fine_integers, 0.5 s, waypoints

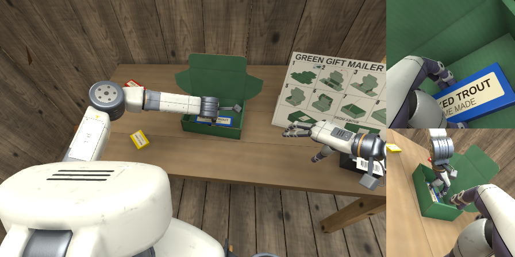R 447 -321 983, 21 36 -91, 44 79 42, 96, tips 15 -10 124, 24 103 125, 6 103 125, -10 40 66, -22 40 59. L 634 -15 820, 1 1 -100, -99 -16 -1, 55, tips 15 -10 124, 24 -79 125, 6 -81 125, -10 -43 56, -22 -42 51. Base. Camera 62 -140 1533, 56 23 -80, 25 -96 -10
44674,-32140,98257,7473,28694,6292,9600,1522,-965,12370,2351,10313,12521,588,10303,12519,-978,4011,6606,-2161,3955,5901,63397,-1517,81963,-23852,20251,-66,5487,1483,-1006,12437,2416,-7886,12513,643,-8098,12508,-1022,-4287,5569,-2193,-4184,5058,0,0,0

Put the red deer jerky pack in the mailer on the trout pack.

44653,-32141,98224,7472,28693,6291,9600,1558,-976,12336,2365,10250,12520,594,10315,12515,-983,4012,6620,-2146,3923,5863,63388,-1385,81820,-23960,20237,12,9167,1477,713,12447,2419,-9903,12514,647,-10036,12512,-1015,-4114,6127,-2146,-4019,5524,-38,-7,1
